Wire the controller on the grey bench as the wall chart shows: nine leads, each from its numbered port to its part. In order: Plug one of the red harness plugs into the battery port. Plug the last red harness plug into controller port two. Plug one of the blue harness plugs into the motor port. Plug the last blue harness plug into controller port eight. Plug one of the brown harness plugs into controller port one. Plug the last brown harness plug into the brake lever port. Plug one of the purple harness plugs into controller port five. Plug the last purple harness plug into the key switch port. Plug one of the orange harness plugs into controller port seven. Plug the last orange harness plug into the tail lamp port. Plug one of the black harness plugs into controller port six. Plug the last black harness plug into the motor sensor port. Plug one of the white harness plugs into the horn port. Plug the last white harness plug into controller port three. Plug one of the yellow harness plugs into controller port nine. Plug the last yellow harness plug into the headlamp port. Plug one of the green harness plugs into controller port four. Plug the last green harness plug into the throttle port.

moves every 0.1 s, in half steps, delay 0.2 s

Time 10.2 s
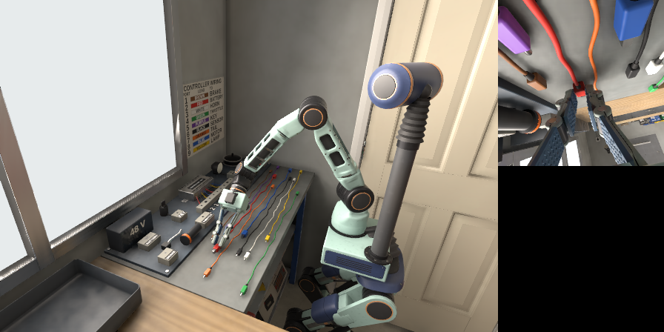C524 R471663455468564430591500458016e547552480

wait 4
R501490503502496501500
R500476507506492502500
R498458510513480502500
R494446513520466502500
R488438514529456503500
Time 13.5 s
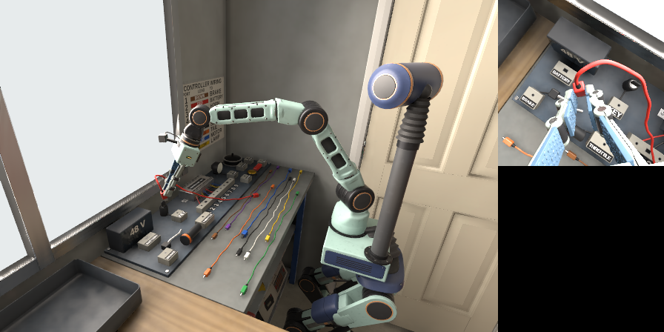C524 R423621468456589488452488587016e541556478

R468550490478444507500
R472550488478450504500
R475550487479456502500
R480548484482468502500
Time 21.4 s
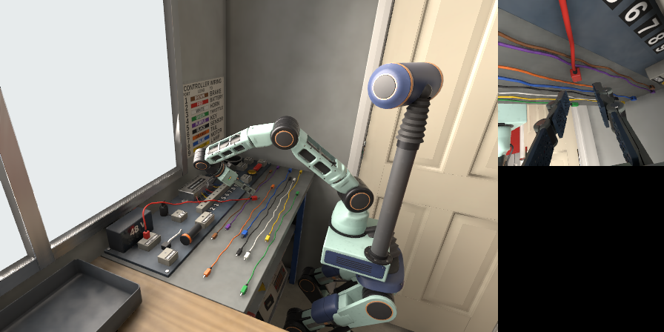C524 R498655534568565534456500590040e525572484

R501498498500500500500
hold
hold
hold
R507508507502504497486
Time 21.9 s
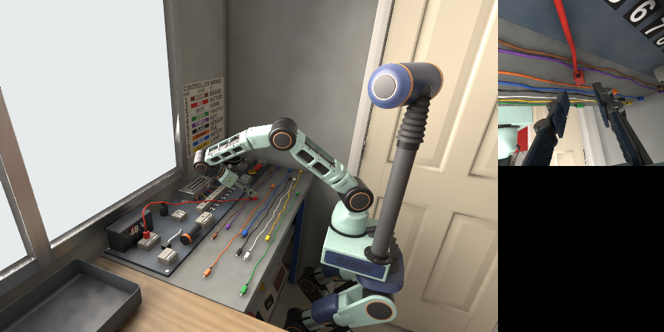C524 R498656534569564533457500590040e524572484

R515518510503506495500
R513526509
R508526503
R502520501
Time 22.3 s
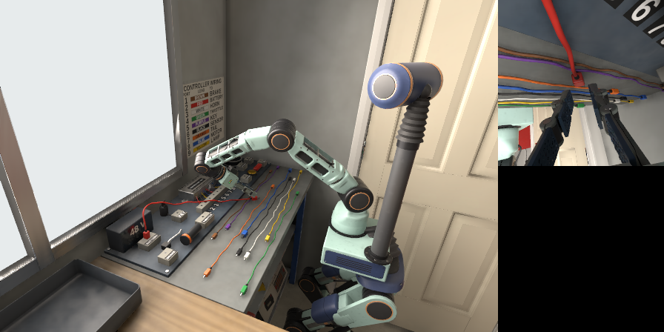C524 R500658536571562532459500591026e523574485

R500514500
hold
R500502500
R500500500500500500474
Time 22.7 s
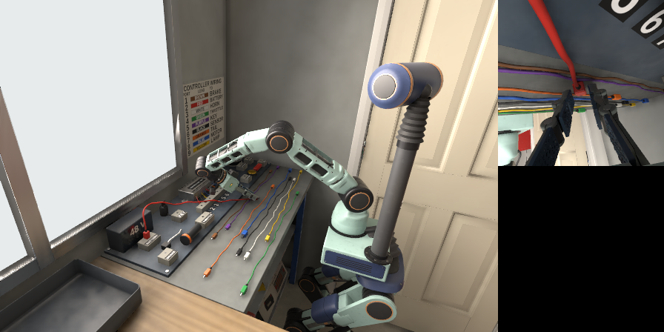C524 R501662536571562532459500591026e522575485

hold
R500500500
hold
hold
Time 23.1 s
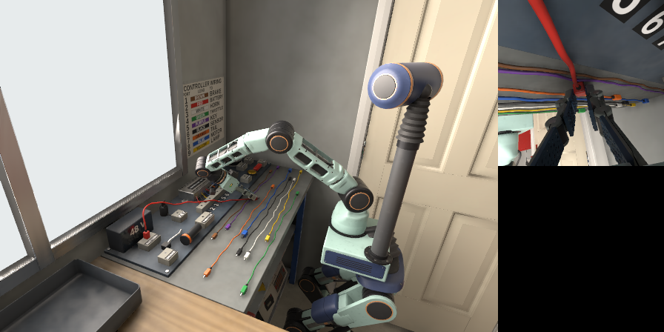C524 R501662536571562532459500591016e522575485

hold
hold
hold
R494478498501502503500
R489452495502504508500
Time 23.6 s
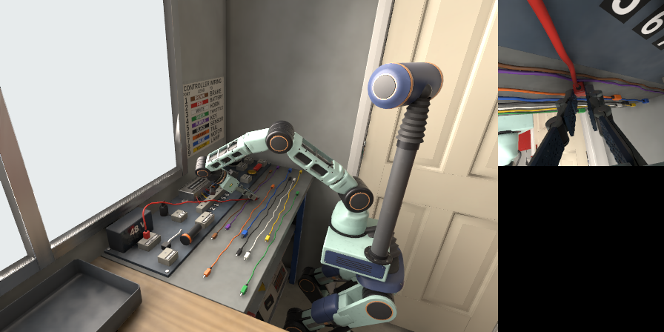C524 R501662536571562532459500591016e522576485

R481424492500512522500
R478406490500518534500
R473390486500522546500
R470386479500524553500
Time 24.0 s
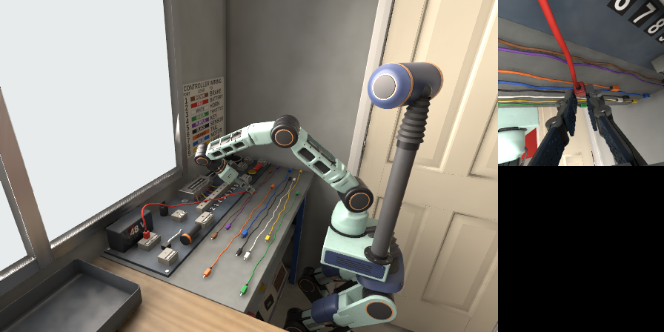C524 R497650535566570528465495594016e526570485

R466388472499526558500
R464402465501524559500
R455420452499522560500
R449440440499522560500
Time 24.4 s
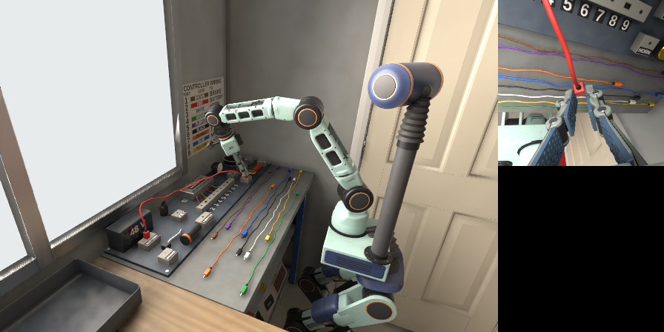C524 R490626530536591519487485598016e545554486

R442470436499522560500
R438496435498522562500
R437526444498522562500
R436550458499522558500
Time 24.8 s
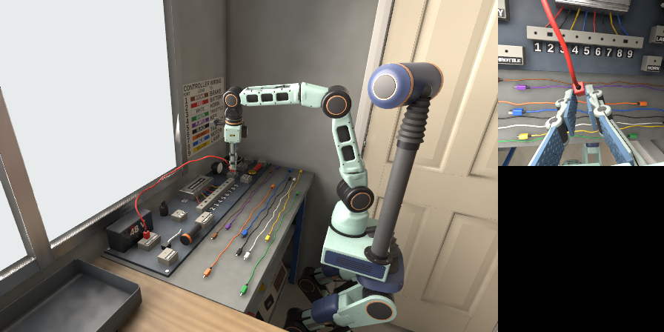C524 R477616515489598517515485598016e570542482

R438574477498522552500
R446588494498520545500
R454592507499516533500
R462584513500510522500
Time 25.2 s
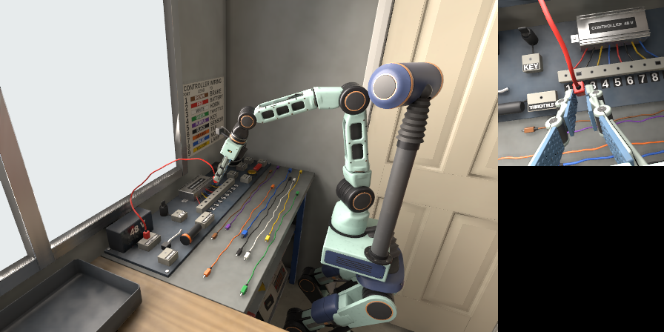C524 R465628509458589520533494594016e577540481

R472564512499506512500
R483544510501502506500
R493524507
R498510503500500500500
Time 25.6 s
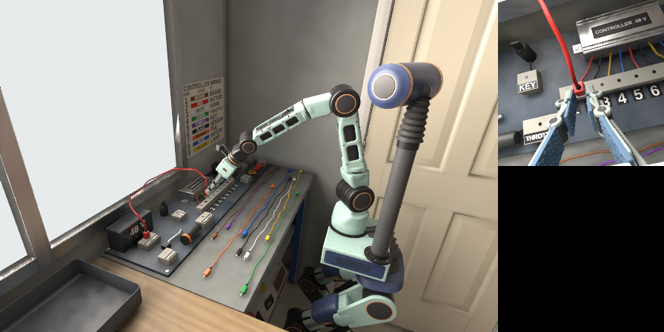C524 R457644512447582523540500592016e569542479

hold
hold
R497510505502500501500
R496520509501500503500
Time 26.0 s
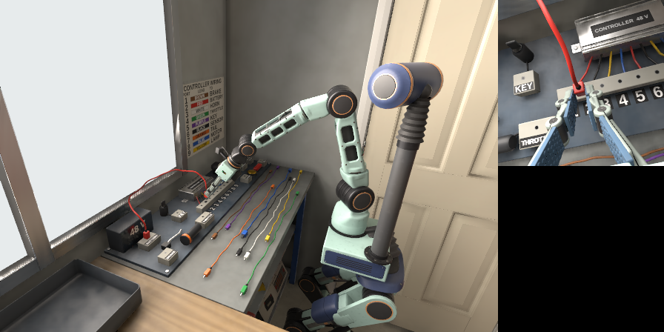C524 R457645512447582523540500592016e568542479

R493522510
R493518507
R493516503
R498512499
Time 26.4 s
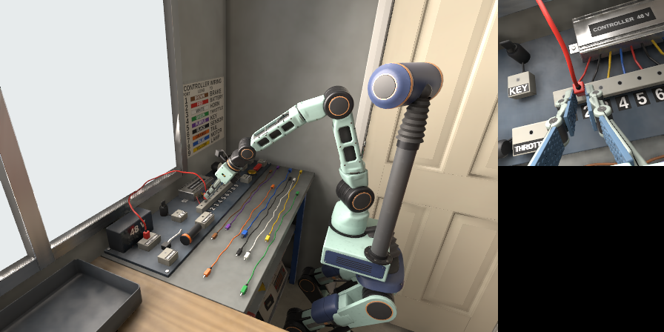C524 R456649514446581523540501591016e565543480

R500508500
R500508500
hold
hold
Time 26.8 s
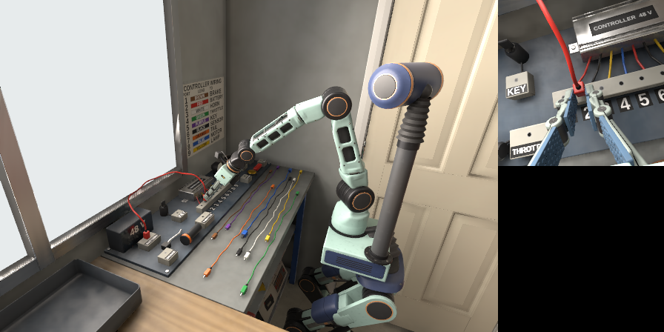C524 R456650514446581523540501591016e564544479

R500516500
R501524498
R503528499
R500530500
R500526500
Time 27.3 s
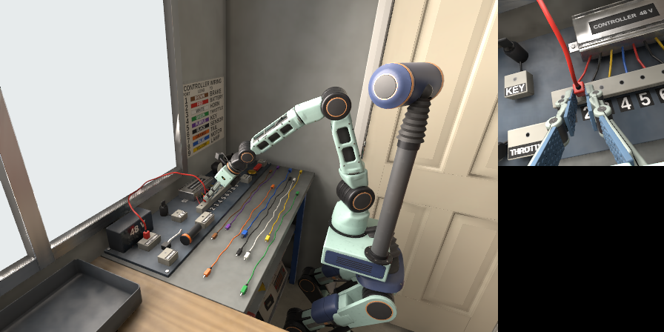C524 R456652514445580524540501592016e563544479

R500520500
R500510500
R500500500
R500498500
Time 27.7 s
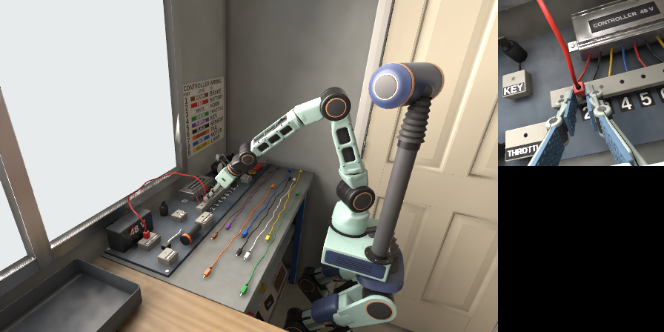C524 R456653514445580524540501592016e562544479

hold
R501498498
hold
R501498498500500500510
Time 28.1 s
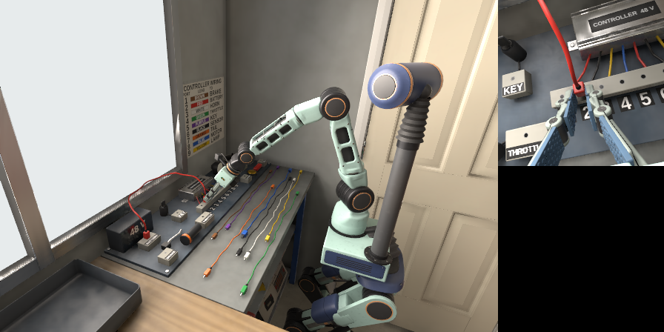C524 R456653514446581523540501592016e562544479

hold
hold
hold
R502496501
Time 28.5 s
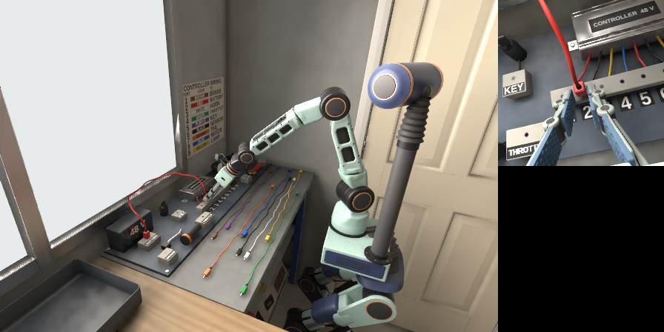C524 R456652514446581523540501592026e563544479

R512478496
R523456492501498498500
R536430486501496496500
R548412490498494489514
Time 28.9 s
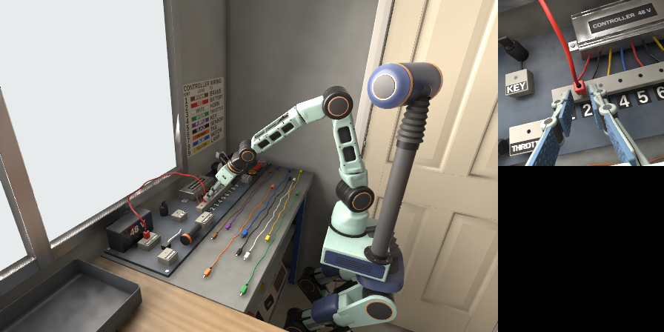C524 R458649513446581523540500592026e565543479

R564402506498486479500
R578406525494476469500
R587424551492468458500
R590446570493464451500
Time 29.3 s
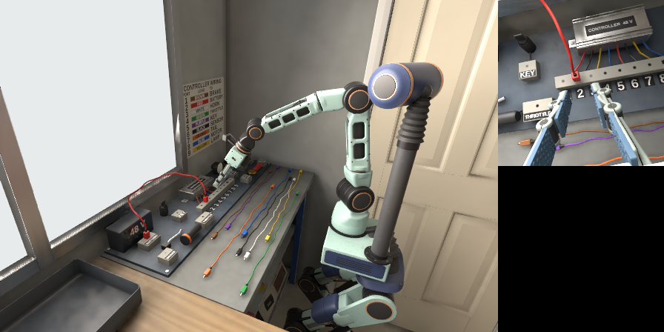C524 R472628514456588517530497595040e584539483

R588470588494464449500
R583486594494464452500e428514513
R582498603497464452500
R577504600499464453500
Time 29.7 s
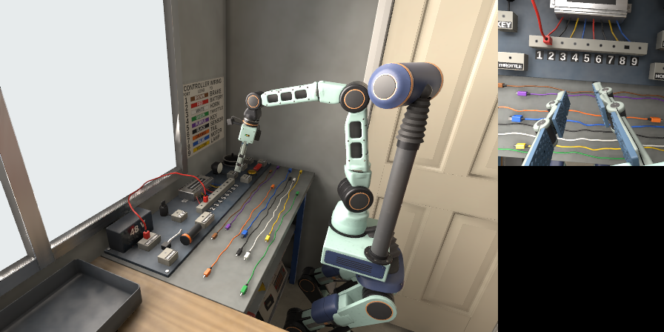C524 R489619529482598505506496600040e581539485

R579506604502464455500
R579508604504462456500
R580510602507462459500
R577512600507462461500
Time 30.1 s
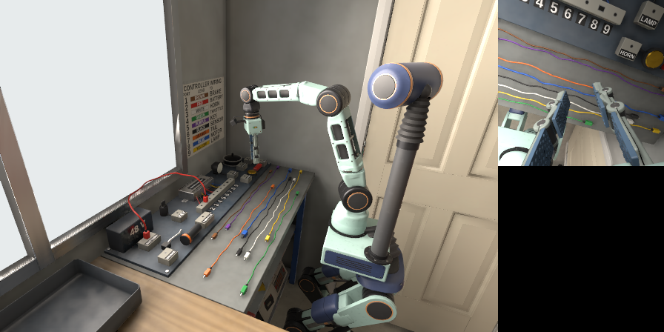C524 R508620553518598505474500597040e562545492

R578516598510462465500
R578522598513460468500
R577528595516460470500
R576536594517460473500
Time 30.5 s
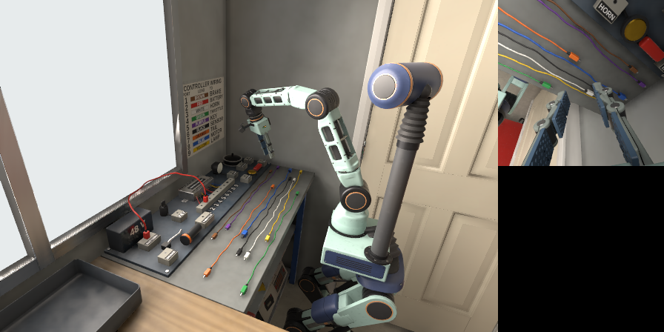C524 R523622571538591516452504587040e558548496

R574544590518460478500
R574552590523460482500
R569564587525458486500
R560576578525460488500e498500496
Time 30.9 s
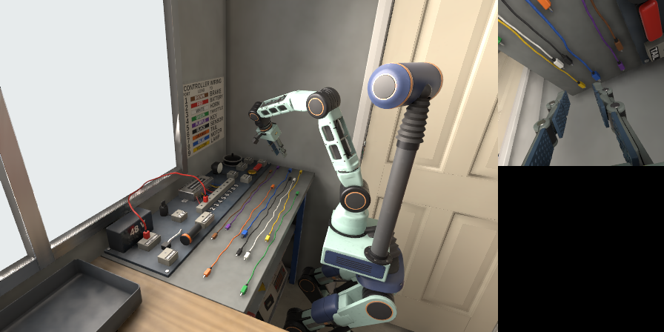C524 R542632593546578542427506568040e560547498

R549584566523464492500e478510497
R535584551519468496500
R522568532514478500500
R512548518509486501500
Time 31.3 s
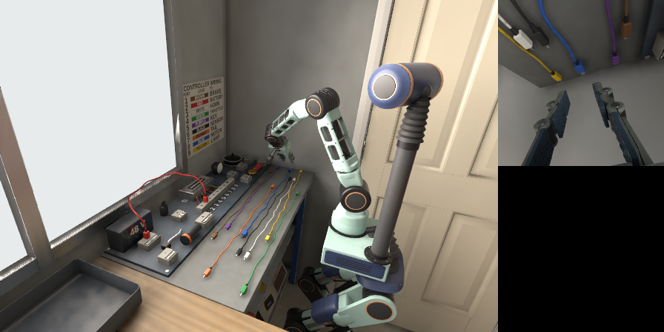C524 R552647607538568563413503549040e558548498

R504526508
R503510502502498501500
R500502500
hold
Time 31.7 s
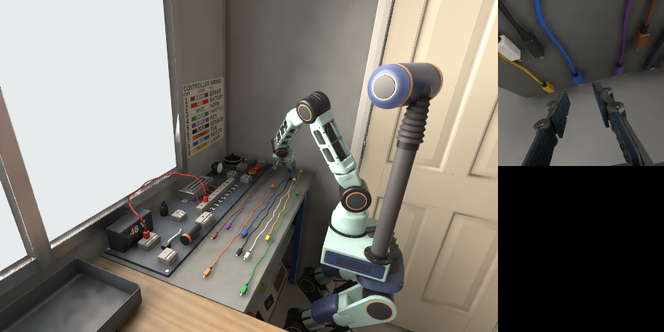C524 R555655610532564570409500542040e550552498

hold
hold
R509510511500498500486
R517522521
R513528519500498500500
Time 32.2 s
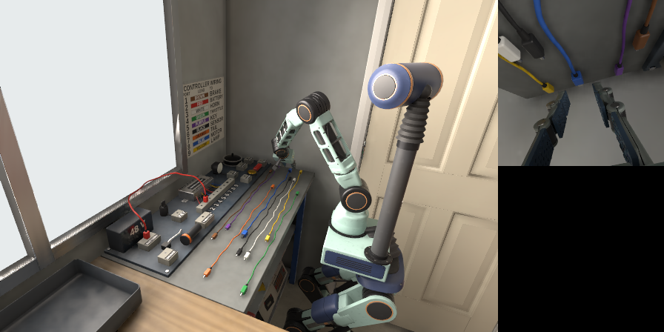C524 R555656610532564570409500541040e550552498

R504524508
R502518501
R500514500
hold
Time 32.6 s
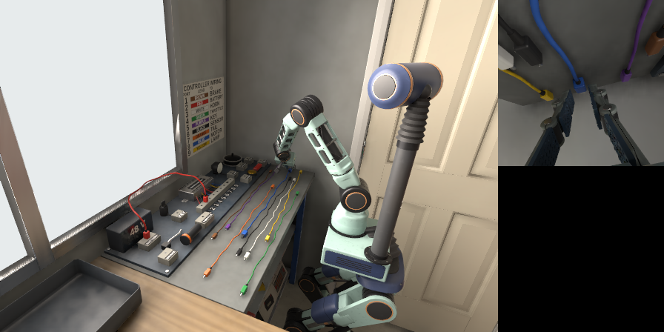C524 R557661613531564570408500540026e545556501

hold
hold
R500500500500500500474
hold
hold
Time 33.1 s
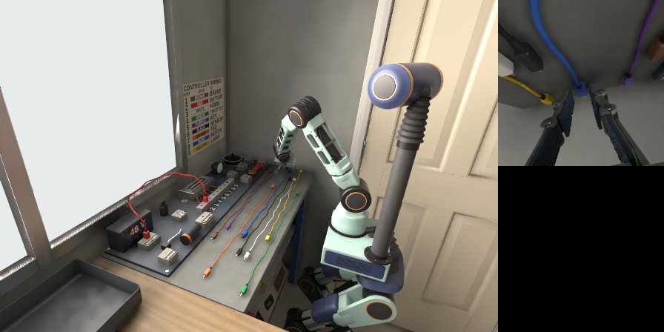C524 R557662613531564570408500540026e544557501

hold
hold
hold
hold
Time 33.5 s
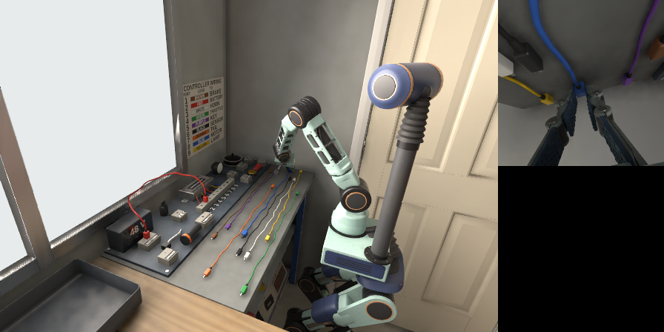C524 R557662613531564570408500540016e544557501

hold
R497488498499504502500
R493472495497510505500
R489454495493522510500
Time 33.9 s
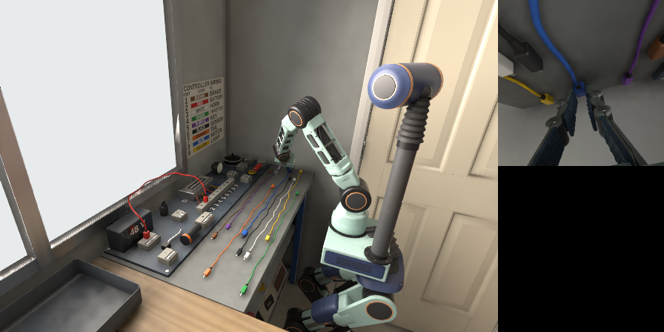C524 R557662613531564570409500541016e544557501

R485444494489534516500
R477436494481544523500
R472432498479548530500
R468430500479552534500
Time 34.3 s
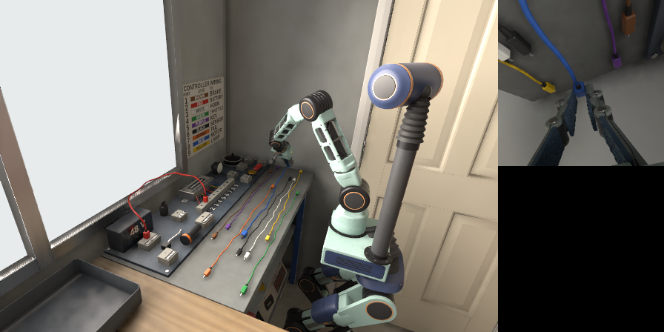C524 R554652612537571559419494558016e554551503

R467432502480552535500
R465438505480550535500
R463438508482552536500
R462444510484552537500
